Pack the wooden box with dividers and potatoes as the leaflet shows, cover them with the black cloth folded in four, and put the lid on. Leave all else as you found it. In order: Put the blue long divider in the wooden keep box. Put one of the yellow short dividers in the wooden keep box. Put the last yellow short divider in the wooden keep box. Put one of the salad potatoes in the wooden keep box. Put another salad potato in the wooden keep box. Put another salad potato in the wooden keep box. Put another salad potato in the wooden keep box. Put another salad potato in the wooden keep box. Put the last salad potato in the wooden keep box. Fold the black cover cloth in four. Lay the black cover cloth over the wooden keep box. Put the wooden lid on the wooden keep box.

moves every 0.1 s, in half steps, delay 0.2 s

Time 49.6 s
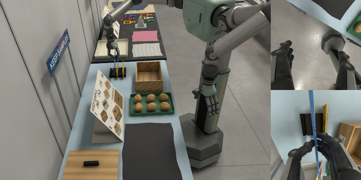C537 R456720652510599501599490508000t500491644i523506647m500506647r477506647e500615695 L589706485501600501459499591126t500576645i523426647m500426647r477426647e642580480

R593498455499488498500e505496506
R594498456500488500500e500496503
R593498457500488500500
R591498456499488498500
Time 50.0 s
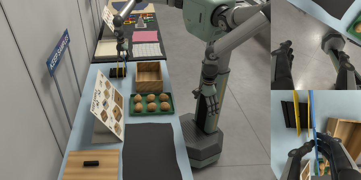C537 R474720644511599502598489517000t500491644i523506647m500506647r477506647e501614698 L589706485501600501459499591126t500576645i523426647m500426647r477426647e642580480

R594500456499488498500
R594500456500488500500
R593498455500488500500
R590498457499488498500
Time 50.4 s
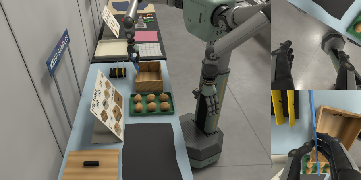C537 R494720634511599503596489525000t500491644i523506647m500506647r477506647e500615696 L589706485501600501459499591126t500576645i523426647m500426647r477426647e642580480

R581498462500490497500
R565498471500492500500e489498457
R539498485e492498472
hold
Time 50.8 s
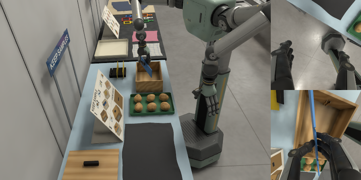C537 R513720624511599504594489534000t500491644i523506647m500506647r477506647e498617688 L589706485501600501459499591126t500576645i523426647m500426647r477426647e642580480

R503500503500500497500
hold
R500498503
hold
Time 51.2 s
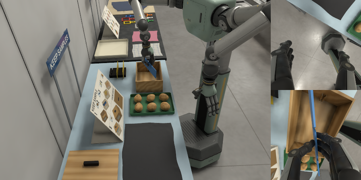C537 R518720622511599504593489535000t500491644i523506647m500506647r477506647e497617684 L589706484501600501459499591126t500576645i523426647m500426647r477426647e642580480

hold
hold
hold
hold
R500500503
